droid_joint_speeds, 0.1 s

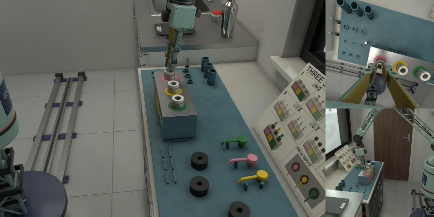R joints 8 45 100 1 43 -4, 774 -99 185, -13 3 -99, -8 -100 -2, 19. Torso joints 224. Base. Camera 413 -1088 716, 26 77 -58, 95 -31 0

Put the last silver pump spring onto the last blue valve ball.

[0.00, -0.07, 0.00, 0.00, 0.07, 0.00, 1.00, 0.000, 0.000, 0.000, 0.00]
